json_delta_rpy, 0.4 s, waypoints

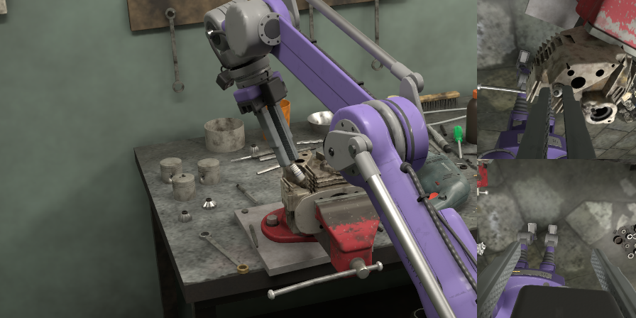R 399 -109 1277, 0 0 -100, 0 -100 0, 80. L 561 238 1053, -22 -28 -93, 53 -84 13, 12. Camera -617 589 1576, 90 -20 -39, -25 -97 -7

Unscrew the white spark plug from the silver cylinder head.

{"right": {"position": {"x": -0.2, "y": -0.1, "z": 0.0}}, "left": {"rotation": {"roll": -1.2, "pitch": -2.0, "yaw": -5.8}}}
